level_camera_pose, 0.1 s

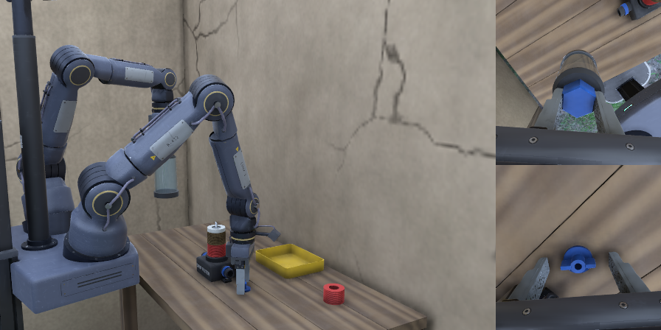R -16 571 1366, 0 100 0, -15 0 -99, 76. L -267 248 1677, 0 100 0, -8 0 -100, 37. Base. Camera 589, 0 18 98, 100 1 0
R496643592500600500485500401076 L433562669500600500492500400037 B500500500

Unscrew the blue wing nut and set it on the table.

R496640592 L433562669500600500492500400027
